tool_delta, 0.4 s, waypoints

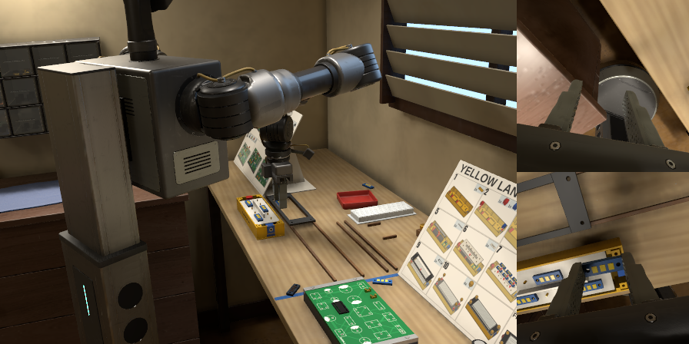R 31 550 1361, 0 100 0, 25 0 -97, 43. L -233 535 1644, 0 100 0, 81 0 -58, 47. Base. Camera 1415, -2 32 95, 100 6 0

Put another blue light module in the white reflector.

R475464530501500499490 L499501500499500500500 B500500500
